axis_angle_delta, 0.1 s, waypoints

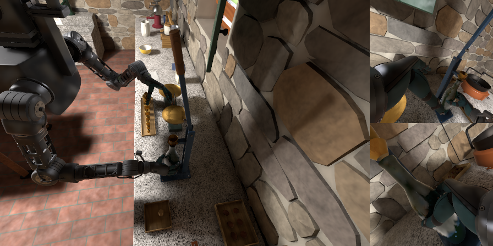R 573 -268 148, 63 70 -34, 74 -67 0, 67, tips 15 5 125, 21 87 126, 3 88 125, -13 88 122. L 501 -46 360, 7 -79 -61, -99 2 -15, 96, tips 15 12 123, 21 -106 124, 4 -106 125, -13 -107 122. Base. Camera 538 -712 962, 11 65 -75, 99 -8 8

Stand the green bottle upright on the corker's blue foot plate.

right position: 0.0 -0.1 -0.2; rotation: 0.42 0.91 -0.03 0.3; gripper: 5.3; thumb: 0.1 2.3 -0.2; index: 0.0 -1.3 -0.1; middle: 0.1 -0.8 -0.1; ring: 0.0 -0.4 0.0
left position: 0.0 0.0 -0.1; rotation: 0.80 0.54 0.26 0.3
base: 0.0 0.0 0.0
